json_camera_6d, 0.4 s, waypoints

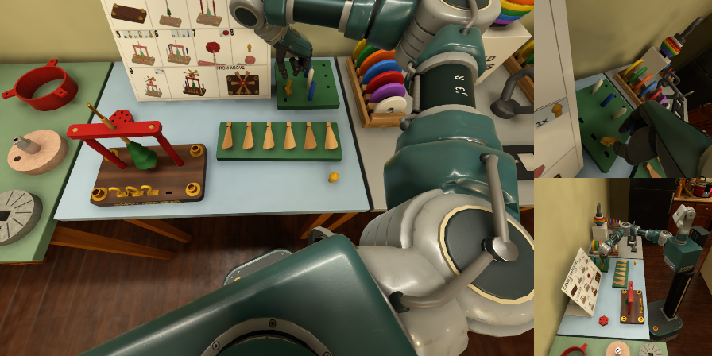R 66 -293 585, 1 43 90, 94 -31 14, 7, tips 15 31 124, 15 62 126, 6 44 74, -10 40 66, -21 39 59. Base. Camera 1326, 0 -41 -91
{"arm": {"position": [0.066, -0.293, 0.585], "rotation": [-0.336, -0.850, 0.406, 0.942, -0.305, 0.139], "gripper": 0.007, "thumb": [0.015, 0.031, 0.124], "index": [0.015, 0.062, 0.126], "middle": [0.006, 0.044, 0.074], "ring": [-0.010, 0.040, 0.066], "little": [-0.021, 0.039, 0.059]}, "base": [0.000, 0.000, 0.000]}

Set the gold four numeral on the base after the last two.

{"arm": {"position": [0.066, -0.283, 0.606], "rotation": [-0.336, -0.854, 0.397, 0.942, -0.307, 0.136], "gripper": 0.004, "thumb": [0.015, 0.033, 0.124], "index": [0.015, 0.062, 0.126], "middle": [0.006, 0.044, 0.074], "ring": [-0.010, 0.040, 0.066], "little": [-0.021, 0.039, 0.059]}, "base": [0.000, 0.000, 0.000]}
